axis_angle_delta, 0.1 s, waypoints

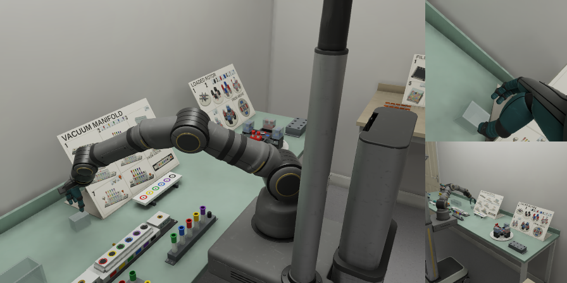R 628 217 881, 0 0 -100, 97 -24 0, 45, tips 13 10 104, 20 68 106, 5 68 105. Base. Camera -209 756 1523, 48 -76 -43, -85 -53 -1

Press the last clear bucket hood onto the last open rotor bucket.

position: 0.0 0.0 -0.2; rotation: 0.41 -0.89 -0.19 0.1; gripper: 4.6; thumb: 0.0 -0.1 0.0; index: 0.0 0.1 0.0; middle: 0.0 0.0 0.0
base: 0.0 0.1 0.0
